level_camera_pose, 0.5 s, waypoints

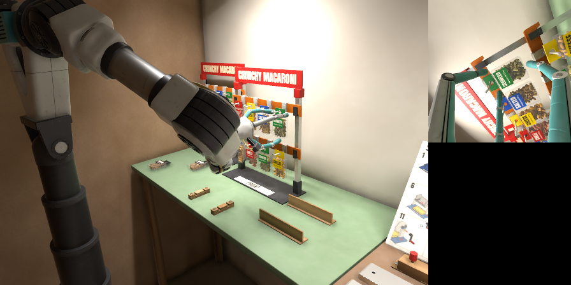R 204 283 1045, 81 -1 58, -50 50 71, 89, tips 0 -38 199, 66 38 199, -33 19 200. Base. Camera 572, -2 32 95, 100 6 0
R551571511581499558450550571089t500500500i500500500m500500500 B500500500

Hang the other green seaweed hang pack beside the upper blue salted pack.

R552571511581500559449550570085t500503500i496497501m503498500
